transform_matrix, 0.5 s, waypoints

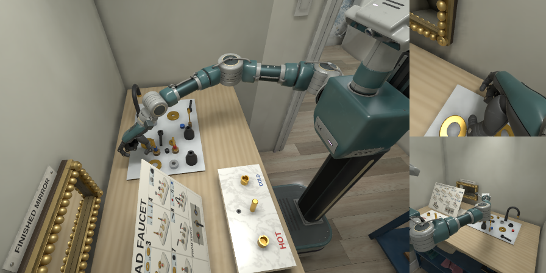R 780 -73 68, -2 27 -96, 100 3 -1, 36, tips 15 12 112, 15 81 112, 6 43 74, -10 40 66, -22 39 60. Base. Camera 566 456 717, -7 -67 -74, -99 12 -2
matrix: -0.030 0.999 -0.015 0.780 0.961 0.033 0.274 -0.073 0.274 -0.007 -0.962 0.068; gripper: 0.036; thumb: 0.015 0.012 0.112; index: 0.015 0.081 0.112; middle: 0.006 0.043 0.074; ring: -0.010 0.040 0.066; little: -0.022 0.039 0.060
base: 0.000 0.000 0.000

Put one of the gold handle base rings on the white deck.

matrix: -0.350 0.931 -0.109 0.750 0.893 0.366 0.261 -0.064 0.283 -0.006 -0.959 0.077; middle: 0.006 0.043 0.075; little: -0.021 0.039 0.060
